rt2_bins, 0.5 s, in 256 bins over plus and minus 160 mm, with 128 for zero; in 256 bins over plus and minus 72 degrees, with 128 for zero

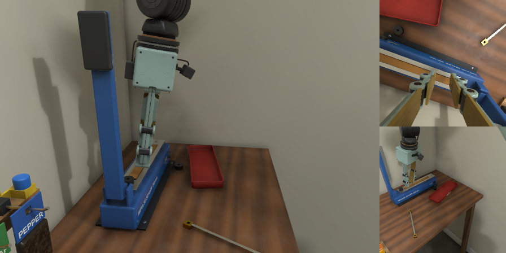R 884 -152 122, 15 5 -99, -24 97 2, 36. Camera 692 451 400, 13 -94 -32, -99 -14 1

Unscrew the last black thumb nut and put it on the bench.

0 139 168 119 127 123 142 204
